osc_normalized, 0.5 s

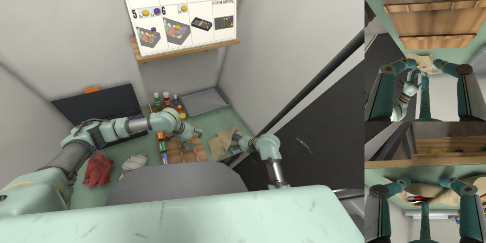R 394 -362 828, 44 10 -89, 24 94 22, 69, tips 0 -43 147, 37 21 147, -37 21 147. L 396 -94 935, 6 -50 -87, 80 54 -25, 43, tips 0 30 147, 26 -15 147, -26 -15 147. Base. Head -5 55. Camera 97 -8 1532, 57 -5 -82, -9 -100 0

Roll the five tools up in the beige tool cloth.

[0.010, 0.001, -0.001, 0.000, 0.000, 0.000, 0.03, 0.000, 0.000, 0.000, 0.000, 0.000, 0.000, 0.000, 0.000, 0.000, 0.000, 0.000, 0.000, 0.000, 0.000, 0.000, 0.39, 0.000, 0.000, 0.000, 0.000, 0.000, 0.000, 0.000, 0.000, 0.000, 0.000, 0.000, 0.000, 0.000, 0.000]
